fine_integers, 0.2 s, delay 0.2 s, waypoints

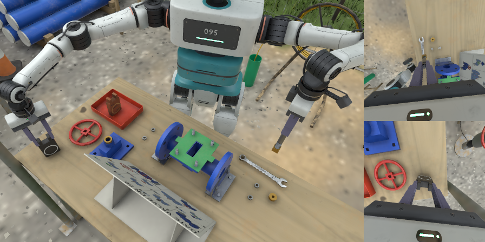R 538 -560 98, 0 0 -100, 78 -62 0, 48. L 419 308 303, 0 0 -100, 93 -36 0, 11. Base. Camera 991 87 962, -61 -13 -78, -24 97 3
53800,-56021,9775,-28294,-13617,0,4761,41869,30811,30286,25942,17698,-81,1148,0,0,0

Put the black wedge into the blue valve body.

53763,-55407,12882,-28321,-13566,-9,3756,41839,30784,30405,25861,17855,60,1,-55,9,-2
